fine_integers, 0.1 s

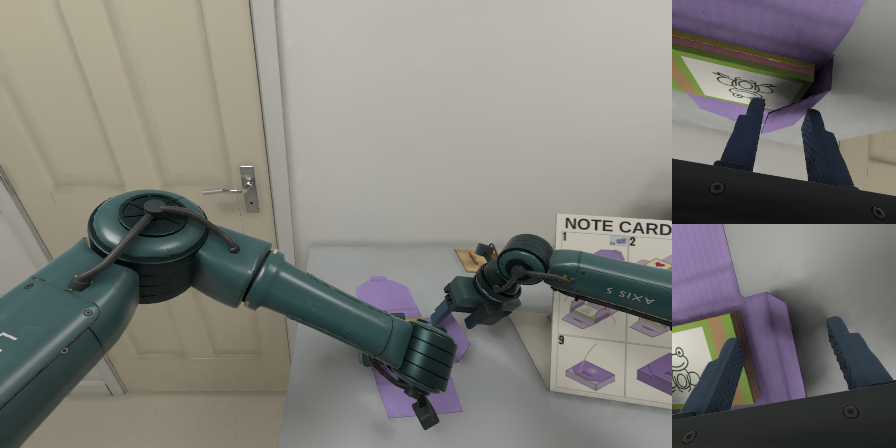R 507 -270 37, 32 20 -93, 2 -98 -20, 67. L 465 -111 44, 71 2 -71, -3 100 0, 31. Base. Camera 121 -5 457, 89 -5 -45, -6 -100 0
50744,-26966,3698,-28995,227,-4781,6711,46520,-11083,4425,-389,23545,132,3143,0,0,0

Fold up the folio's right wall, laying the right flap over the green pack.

51926,-26330,3613,-29131,138,-4262,10711,46509,-11283,4126,-389,23554,131,3137,7,-3,-2
